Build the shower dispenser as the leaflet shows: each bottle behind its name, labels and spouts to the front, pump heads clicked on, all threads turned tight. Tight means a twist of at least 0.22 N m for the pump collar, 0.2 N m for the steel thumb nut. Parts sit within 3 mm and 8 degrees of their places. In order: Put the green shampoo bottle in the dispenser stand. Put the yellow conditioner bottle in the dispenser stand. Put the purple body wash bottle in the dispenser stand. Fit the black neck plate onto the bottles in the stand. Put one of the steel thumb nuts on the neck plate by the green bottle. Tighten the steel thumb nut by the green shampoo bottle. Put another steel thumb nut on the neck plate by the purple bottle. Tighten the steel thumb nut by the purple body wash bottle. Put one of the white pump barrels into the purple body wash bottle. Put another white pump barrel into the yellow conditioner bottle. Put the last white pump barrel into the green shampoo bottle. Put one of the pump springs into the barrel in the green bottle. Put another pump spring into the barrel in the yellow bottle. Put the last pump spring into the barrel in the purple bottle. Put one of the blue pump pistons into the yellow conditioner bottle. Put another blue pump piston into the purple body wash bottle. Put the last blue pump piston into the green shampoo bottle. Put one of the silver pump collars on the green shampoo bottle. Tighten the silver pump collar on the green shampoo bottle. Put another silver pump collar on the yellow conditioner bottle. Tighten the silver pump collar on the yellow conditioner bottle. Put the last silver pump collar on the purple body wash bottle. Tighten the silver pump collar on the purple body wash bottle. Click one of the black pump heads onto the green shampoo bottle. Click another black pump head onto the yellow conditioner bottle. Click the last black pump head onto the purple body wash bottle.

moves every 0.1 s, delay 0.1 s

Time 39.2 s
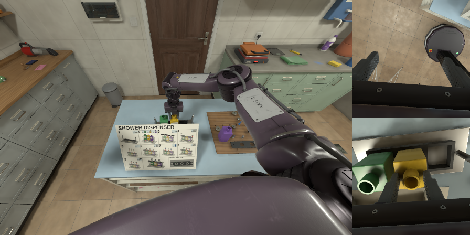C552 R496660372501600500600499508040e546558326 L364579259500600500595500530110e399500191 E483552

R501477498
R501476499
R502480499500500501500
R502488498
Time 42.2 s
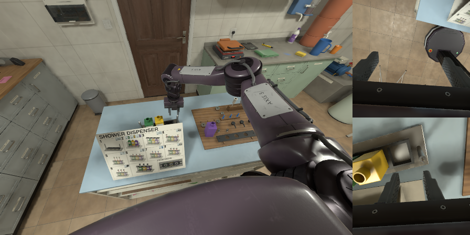C552 R495650371500600500600500507040e549553326 L364579259500600500595500530110e398500191 E483552

R514499496500491500500
R531500493500480500500
R548501490500470500500
R557501488500463500503
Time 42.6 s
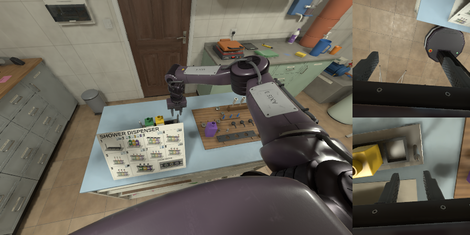C552 R505650369500600500596500528040e562550326 L364580259501600500595500530110e400500191 E483552

R560501486500460500500e546485490
R559501485500459500504e545485486
R558501485499459500500e545494483
R558501486499459500500e545502480
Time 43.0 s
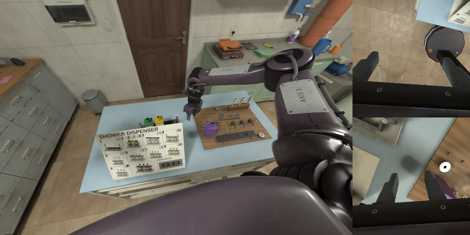C552 R530650363500600501562500578044e582545320 L364579259500600500595500530110e398500191 E483552

R555501488500462500500e541505478
R551501489500465500500e537507477
R538501491500474500500e526508482
R525501493500483499500e515507489
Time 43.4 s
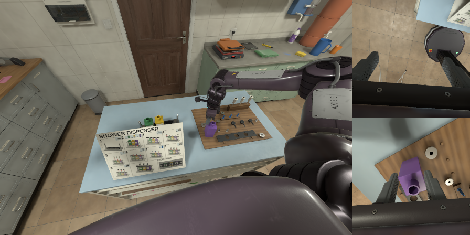C552 R553651359499600500512500599044e599548310 L364579259500600500595500530110e398500191 E483552

R512500496500491499500 L500500499
hold
hold
hold
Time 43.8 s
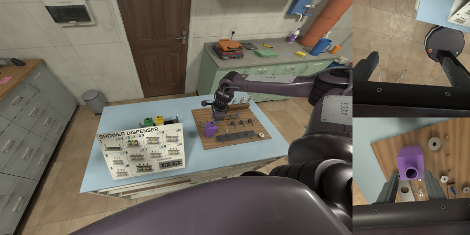C552 R557652358500600500500500600044e601549308 L364580259500600500595500530110e398500192 E483552

hold
hold
R502508499500499500500
R502517500500498500500
